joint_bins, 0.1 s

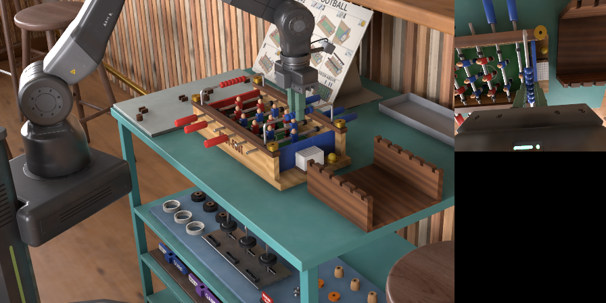R joints 38 46 75 0 60 -19, 461 -397 149, 0 0 -100, -33 -94 0, 15. Torso joints 423. Base. Camera -849 -1341 897, 66 59 -46, 64 -77 -7

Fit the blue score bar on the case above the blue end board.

128 128 128 128 128 128 0 128 128 128 128
